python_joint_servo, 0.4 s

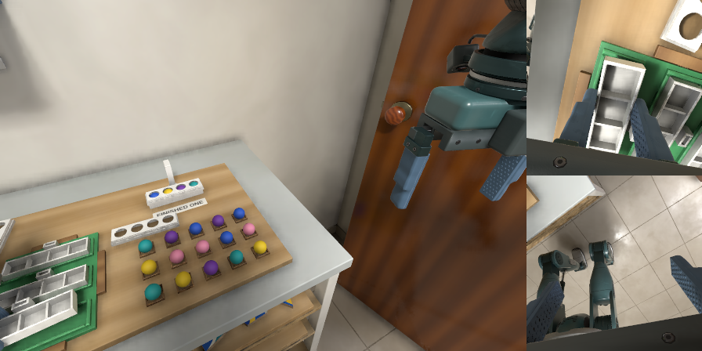R joints 129 65 -96 122 -60 106 -119, 323 -258 255, 0 0 -100, 0 -100 0, 110. L joints 112 86 -114 130 -90 88 -21, 320 345 67, 0 1 -100, 91 42 1, 35. Torso joints 355. Base. Camera 116 -10 449, 81 -10 -58, -12 -99 0
right.servo_j([2.246, 1.126, -1.667, 2.130, -1.042, 1.843, -2.077])
right.gripper.move(0.110)
left.servo_j([1.963, 1.503, -1.994, 2.275, -1.579, 1.533, -0.370])
left.gripper.move(0.035)
torso.move(0.355)
base.move(0.000, 0.000, 0.000)

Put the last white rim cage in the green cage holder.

left.servo_j([1.939, 1.478, -2.003, 2.276, -1.593, 1.501, -0.426])
left.gripper.move(0.033)
